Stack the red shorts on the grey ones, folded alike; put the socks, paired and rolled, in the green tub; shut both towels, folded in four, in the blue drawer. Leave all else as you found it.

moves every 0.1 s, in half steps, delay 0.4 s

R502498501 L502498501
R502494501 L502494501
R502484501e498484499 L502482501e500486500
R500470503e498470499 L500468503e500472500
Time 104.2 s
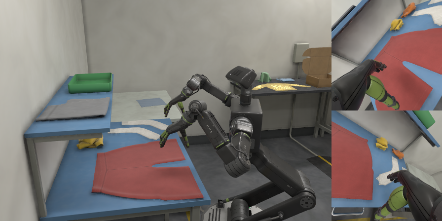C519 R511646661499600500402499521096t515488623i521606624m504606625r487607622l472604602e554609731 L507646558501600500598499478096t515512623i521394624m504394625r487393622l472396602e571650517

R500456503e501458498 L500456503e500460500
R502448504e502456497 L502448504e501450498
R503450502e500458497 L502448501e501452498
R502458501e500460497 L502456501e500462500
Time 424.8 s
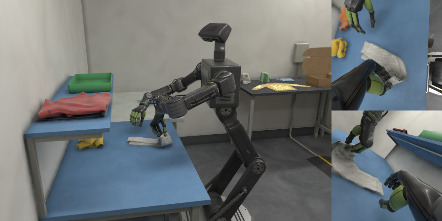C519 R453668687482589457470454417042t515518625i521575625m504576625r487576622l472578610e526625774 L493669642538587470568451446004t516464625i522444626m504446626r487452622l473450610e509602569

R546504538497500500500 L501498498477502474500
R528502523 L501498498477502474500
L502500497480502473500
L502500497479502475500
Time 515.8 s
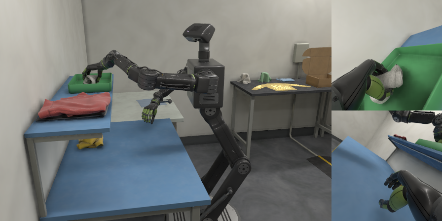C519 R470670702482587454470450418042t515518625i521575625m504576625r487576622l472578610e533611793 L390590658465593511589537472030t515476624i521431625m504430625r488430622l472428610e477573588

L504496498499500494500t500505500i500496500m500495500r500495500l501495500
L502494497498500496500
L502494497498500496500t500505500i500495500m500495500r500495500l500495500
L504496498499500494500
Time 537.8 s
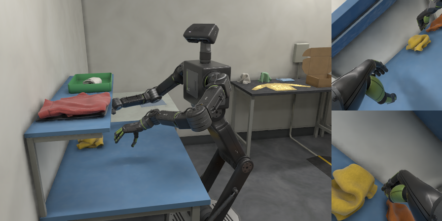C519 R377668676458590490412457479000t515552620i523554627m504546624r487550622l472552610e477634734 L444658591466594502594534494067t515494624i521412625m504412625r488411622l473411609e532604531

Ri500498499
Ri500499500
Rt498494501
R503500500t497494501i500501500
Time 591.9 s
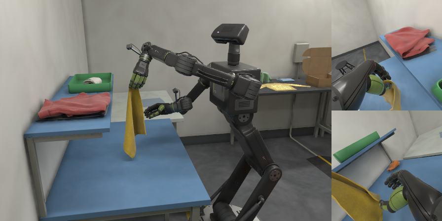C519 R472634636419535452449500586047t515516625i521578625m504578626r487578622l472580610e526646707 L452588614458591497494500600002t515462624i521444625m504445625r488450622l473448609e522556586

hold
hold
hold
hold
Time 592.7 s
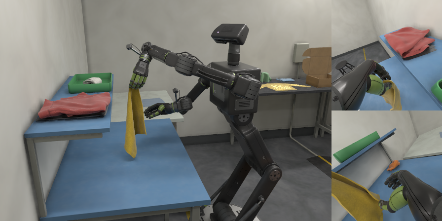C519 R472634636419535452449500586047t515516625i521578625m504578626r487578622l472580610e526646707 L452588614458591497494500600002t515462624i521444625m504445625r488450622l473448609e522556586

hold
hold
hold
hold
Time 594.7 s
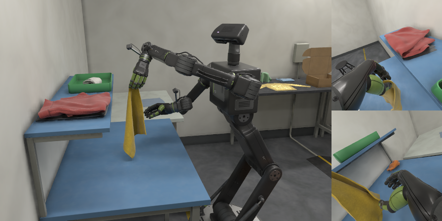C519 R472634636419535452449500586047t515516625i521578625m504578626r487578622l472580610e526646707 L452588614458591497494500600002t515462624i521444625m504445625r488450622l473448609e522556586

hold
hold
hold
hold
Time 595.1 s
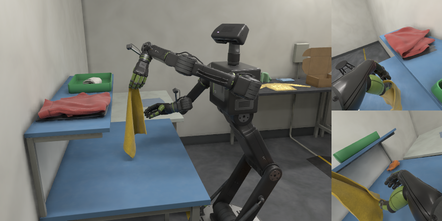C519 R472634636419535452449500586047t515516625i521578625m504578626r487578622l472580610e526646707 L452588614458591497494500600002t515462624i521444625m504445625r488450622l473448609e522556586

hold
hold
hold
hold
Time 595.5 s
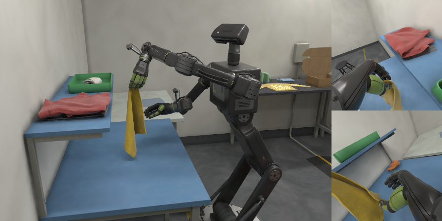C519 R472634636419535452449500586047t515516625i521578625m504578626r487578622l472580610e526646707 L452588614458591497494500600002t515462624i521444625m504445625r488450622l473448609e522556586

hold
hold
R495504486499504502500t500503500i500499500m500499500r500498500l500498500e508512479
R489512475499508502500t500508499i500497500m500497499r500495500l500496500e519524460
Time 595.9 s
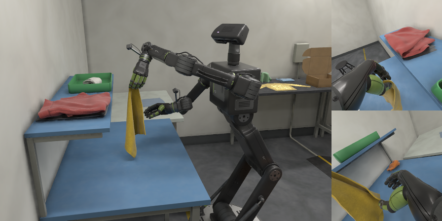C519 R472634636419535452449500586047t515516625i521578625m504578626r487578622l472580610e526646707 L452588614458591497494500600002t515462624i521444625m504445625r488450622l473448609e522556586

R487514471500510503500t500504500i500495500m500495500l500497500e524526453
R483514476500510503500t500504500i500498500m500498500r500496500l500496500e524522456
R481512482499508502500t500501500i500496500m500497500e524520463
R479512488499508502500t500503500i500498500r500498500e521516468
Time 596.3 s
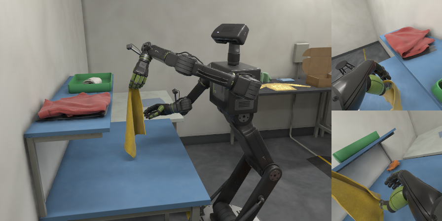C519 R471634636419534453450500587046t515516625i521578625m504578626r487578622l472580610e526647706 L452588614458591497494500600002t515462624i521444625m504445625r488450622l473448609e522557586

R475510490499506502500t500501500m500497500e509508474
R474510488499506502500t500504500i500498500m500498500e497500480
R473508490500506503500t500499500i500499500m500499500
R473506493500504503500t500499500
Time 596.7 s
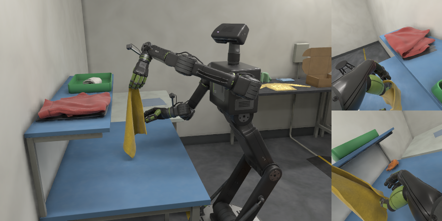C519 R466638630415533459457500590036t515522624i521573625m504573626r487573622l472574610e532652696 L452588614458591497494500600002t515462624i521444625m504445625r488450622l473448609e522556586

R484504496499502502500
hold
hold
Rr500496500l500496500
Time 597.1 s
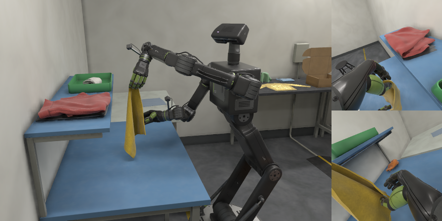C519 R460641628413532463461500592032t515524624i521571625m504571625r487572622l472574610e532653691 L452588614458591497494500600002t515462624i521444625m504445625r488450622l473448609e522556586

Rt500505499i500497499m500498499r500494500l500493500
Rt500503500i500498500m500498500r500498500l500498500
Rt500504500i500498500r500497500l501497500
Rt501507499i500496500m500498500r500498500l501498500
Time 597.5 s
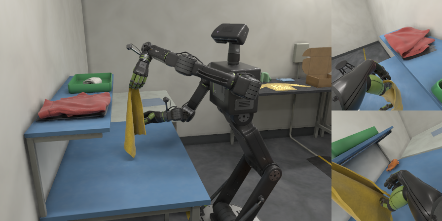C519 R458641628412531463461500592033t515522624i521571625m504571625r487572622l472574610e531652690 L453588614458591497494500600002t515462624i521444625m504445625r488450622l473448609e522556586

Rt500502500i500499500m500499500r500496500l500496500
Rt500499500i500501500r500499500l500499500
Rt500501500i500499500m500499500r500498500l500497500
Rt500501500i500496500m500496500r501500500l500500499
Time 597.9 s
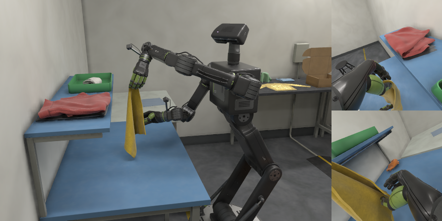C519 R458641628412531463461500592028t515526624i521569625m504569625r487567622l472569610e531652690 L452588614458591497494500600002t515462624i521444625m504445625r488450622l473448609e522556586

Rt500502500i500498500m500499500r500499500l500499500
Rt500507498i500497499m500498499r500498500l500499500
Rt499500500i500499500m500499500r500497500l500497500
Rt500504499i500497499r500497500
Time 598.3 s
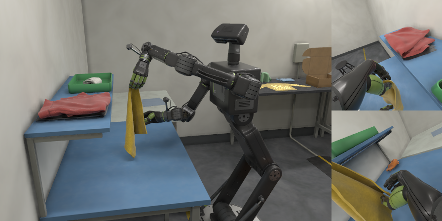C519 R458641628412531463461500592024t515528624i521567625m504568625r487564622l472566610e531652690 L453588614458591497494500600002t515462624i521444625m504445625r488450622l473448609e522556586

Rt501507498i500496499m500497499
Rt500497501i500502500m500501500r500502500l500502500
Rt500499501i500501501m500499500r500499500l500499500
Rt499496502i500500501m500498501r500501500l500501500
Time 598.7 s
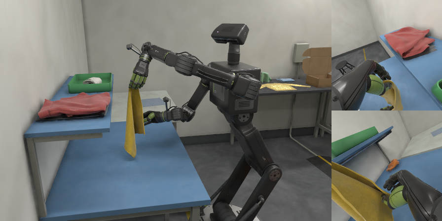C519 R458641628412531463461500592017t515532623i521564625m504566625r487562622l472564609e531652690 L452588614458591497494500600002t515462624i521444625m504445625r488450622l473448609e522556586

R501498498t500501500i500500501m500500501r500498500l500498500
Rt500500501i500498500m500498500r500501500l500501500
Rt500504499r500497500l500497500
Rt500502501i500496500m500496500r500499500l500499500
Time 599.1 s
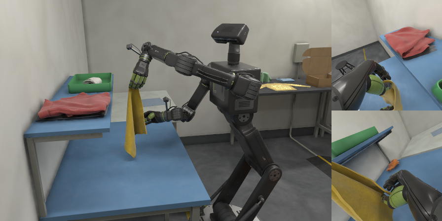C519 R458641628412531463461500592017t515532624i521564625m504565625r487561622l472564609e531652690 L452588614458591497494500600002t515462624i521444625m504445625r488450622l473448609e522556586

Rt500503500i500498500m500499500r500496500l500496500
Rt500500501i500498500m500497500r500500499l501500500
Rt500504499i500498500r500496500l500495500
Rt500502500i500497500m500496500r500499500l500499500
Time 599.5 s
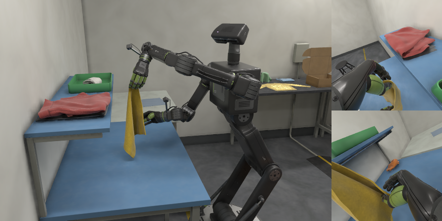C519 R458641628412531463461500592015t515533624i521562625m504563625r487561622l472563609e531652690 L452588614458591497494500600002t515462624i521444625m504445625r488450622l473448609e522556586

Rt500504499m500499500r500496500l500496500
Rt500499500i501500500r500499500l501500500
Rt500504499i500498499m500499499r500496500l500496500
Rt500508497i500495498m500497499
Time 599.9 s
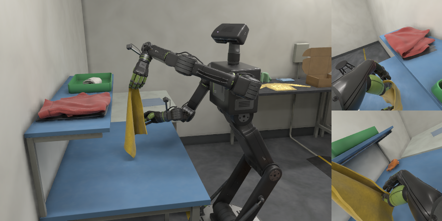C519 R458641628412531463461500592008t515536624i521559625m504559625r487558622l472559609e531652690 L452588614458591497494500600002t515462624i521444625m504445625r488450622l473448609e522556586

Rt501512496i499493498m500496499
hold
hold
hold
Rt500507498i500496499r500499500
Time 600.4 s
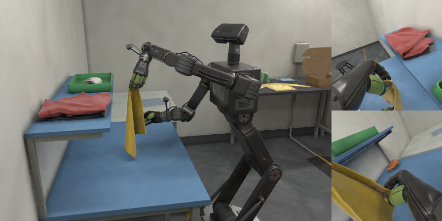C519 R458641628412531463461500592002t516540623i521557625m504557625r487554622l472556609e531652690 L452588614458591497494500600002t515462624i521444625m504445625r488450622l473448609e522556586

Rt500505499m500499500
Rt500504499i500497499l500499500
Rt500503499m500499500
Rt500502499i500497499r500499500
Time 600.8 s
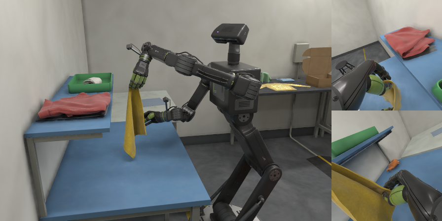C519 R458641628412531463461500592001t516540623i521556625m504556625r487553622l472554609e531652690 L452588614458591497494500600002t515462624i521444625m504445625r488450622l473448609e522556586

hold
Rt500501500i500498500m500501500
hold
Rt500501500i500499500
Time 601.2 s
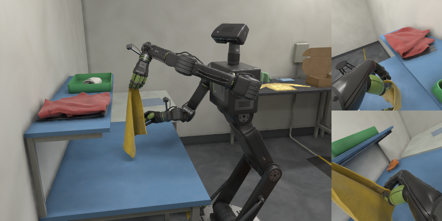C519 R458641628412531463461500592001t516540624i521557625m504556625r487552622l472554609e531652690 L452588614458591497494500600002t515462624i521444625m504445625r488450622l473448609e522556586

Rt500501500
Rm500499500
hold
R504492498504496498500l500499500 L507496490498506499500
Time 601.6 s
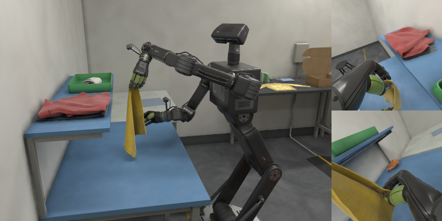C519 R458641628412531463461500592002t516539624i521556626m504557625r487551622l472553609e531652690 L452588614458591497494500600002t515462624i521444625m504445625r488450622l473448609e522556586

R507482497511488495500 L515492476497516498500
R510474497517484493500 L519488467497522498500e509480440
R512472497519482491500t499500500 L521488464497522498500e516470440
R514472495517482493500 L522490466495524496500e521468444
R514474498517482493500 L523492468495524496500e523468448
R513476499517482493500 L523494468495522496500e523476448
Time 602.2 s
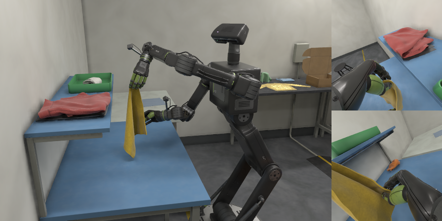C519 R459640628414534461458498591002t516539624i521556626m504556625r487551622l472553609e531652691 L454587612459591498499502600002t515462624i521444625m504445625r488450622l473448609e523556581

R513472499517482493500 L523496468495522496500e520486445
R514472498517482493500 L523498468495524496500
R514474498517482493500 L525498466495524496500
R516474499517482493500 L526500467495522496500
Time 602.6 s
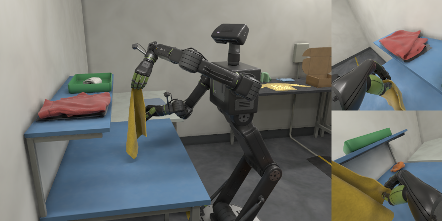C519 R461635627423545455445488583002t515539624i521556626m504556625r487551622l472553609e527649695 L458586605461592502517505598002t515462624i521444625m504445625r488450622l473448609e527549568

R517472500516482492500 L526500467495522496500
R516472499516482492500 L528500468495522496500
R517474497517482493500e473476503 L528502468495522496500
R517476497517482493500 L527504470495524496500
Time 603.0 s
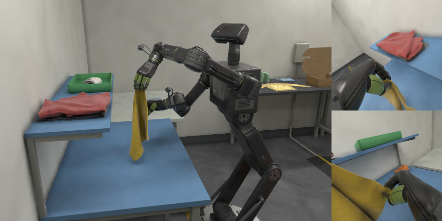C519 R464630627432555452434481572002t515539624i521556626m504556625r487551622l472553609e523646698 L462586597464593506535508593002t515462624i521444625m504445625r488450622l473448609e532546555

R517476497517482493500 L528506468495524496500
R518474498519482491500 L529508469495522496500e534506453
R518474498517484490500 L528512471495522496500
R518476496516482492500 L528514471495524496500
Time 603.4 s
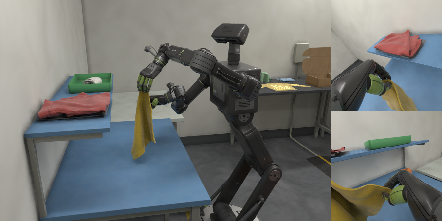C519 R467626626441564451424478561002t515539624i521556626m504556625r487551622l472553609e519642699 L467586591467594508548510587002t515462624i521444625m504445625r488450622l473448609e538547544

R518478496517482493500 L530516472495524496500
R520480497517482493500 L530516472495522496500e530530455
R521480495516482492500 L529516474495522496500
R519482494516482492500 L530518475495522496500
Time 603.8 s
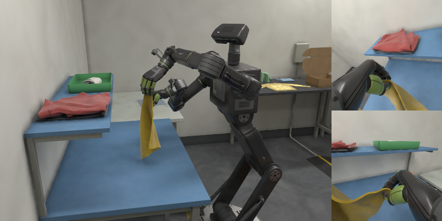C519 R472620626453575454415475546002t515539624i521556625m504556625r487551622l472553609e514637698 L474589584471595510565512575002t515462624i521444625m504445625r488450622l473448609e545549533

R520482492517482493500e464446506 L529518477495524496500
R520482492517482493500e452420522 L531520478495524496500
R519482494516484492500e459422515 L531522478495522496500
R522486494517484490500e470436508 L530522479495522496500
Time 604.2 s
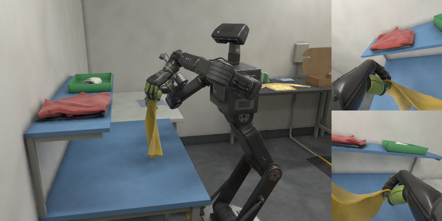C519 R476617624464583458408475530002t515539624i521556625m504556625r487551622l472553609e510632696 L480593577476596511577512562002t515462624i521444625m504445625r488450622l473448609e552555523

R522486494517482490500e476444502 L530520479495524496500
R521486491516482492500e481452499 L530522479495524496500
R523488489516482492500e485458494 L531522481496522495500
R523488489517482493500e487460488 L531522481495522496500
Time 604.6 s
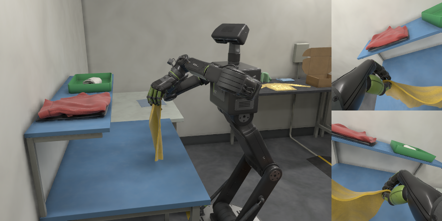C519 R481614623474590465404477514002t515539624i521556625m504556625r487551622l472553609e501618698 L486598572480597511587512547002t515462624i521444625m504445625r488450622l473448609e561560515

R524490490517482493500e488462486 L530524482495524496500
R525490489516482492500e489460487 L532524483495524496500
R524492488516482492500e490456490 L532522483495522496500
R517494493512486494500e494466491 L523516489497516498500
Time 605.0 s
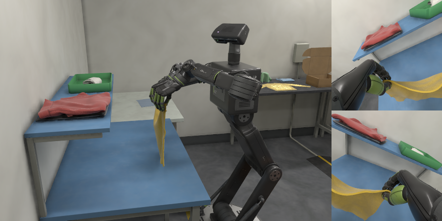C519 R486612621484595475402483498002t515539624i521556625m504556625r487551622l472553609e497607698 L493603567485598511595511530002t515462624i521444625m504445625r488450622l473448609e571566509

R508496499e498486496
L502498504
hold
hold
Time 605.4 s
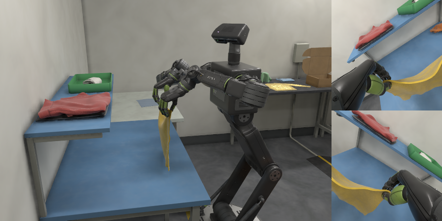C519 R491610618492599486402490483002t515539624i521556625m504556625r487551622l472553609e495598695 L500609563490599510599509513002t515462624i521444625m504445625r488450622l473448609e581571505

R503498502
hold
R504498505 L502496504
hold
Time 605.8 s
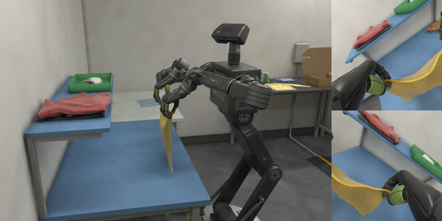C519 R492610618494599488402491480002t515539624i521556625m504556625r487551622l472553609e494596694 L501610562490599510599509510002t515462624i521444625m504445625r488450622l473448609e583572504

hold
hold
hold
hold
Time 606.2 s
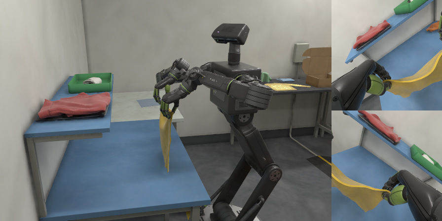C519 R492610618494599488402491480002t515539624i521556625m504556625r487551622l472553609e494596694 L501610562490599510599509510002t515462624i521444625m504445625r488450622l473448609e583572504

hold
hold
hold
hold
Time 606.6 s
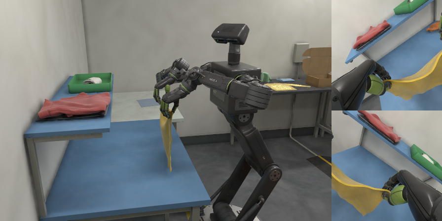C519 R492610618494599488402491480002t515539624i521556625m504556625r487551622l472553609e494596695 L501610562490599510599509510002t515462624i521444625m504445625r488450622l473448609e583572504

hold
hold
hold
hold
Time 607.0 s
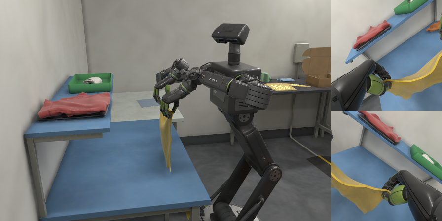C519 R492610618494599488402491480002t515539624i521556625m504556625r487551622l472553609e494596695 L501610562490599510599509510002t515462624i521444625m504445625r488450622l473448609e583572504

hold
hold
hold
hold
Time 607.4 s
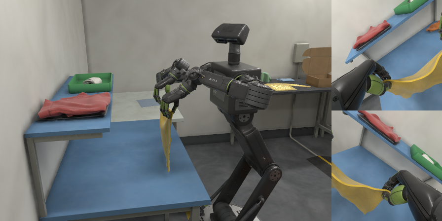C519 R492610618494599488402491480002t515539624i521556625m504556625r487551622l472553609e494596695 L501610562490599510599509510002t515462624i521444625m504445625r488450622l473448609e583572504

hold
hold
hold
hold
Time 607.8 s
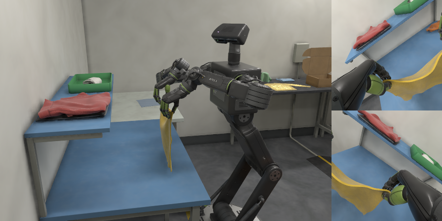C519 R492610618494599488402491480002t515539624i521556625m504556625r487551622l472553609e494596695 L501610562490599510599509510002t515462624i521444625m504445625r488450622l473448609e583572504

hold
hold
hold
hold
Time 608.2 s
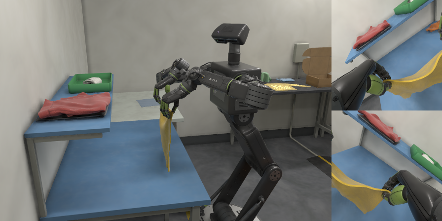C519 R492610618494599488402491480002t515539624i521556625m504556625r487551622l472553609e494596695 L501610562490599510599509510002t515462624i521444625m504445625r488450622l473448609e583572504

hold
hold
hold
hold
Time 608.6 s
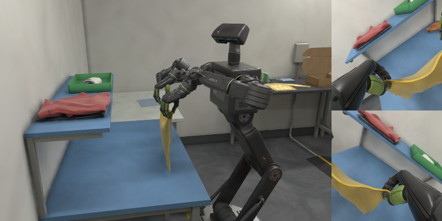C519 R492610618494599488402491480002t515539624i521556625m504556625r487551622l472553609e494596695 L501610562490599510599509510002t515462624i521444625m504445625r488450622l473448609e583572504

R498520506501500498500e501500516 L500520500500500497500
R494542508502500494500e503498530 L496540495499500494500
R487542508500500493500e503494530 L489542495499500494500
R480532503501500496500e500490527 L481532496501500496500
R470524501501500496500e502496518 L470526498501500496500
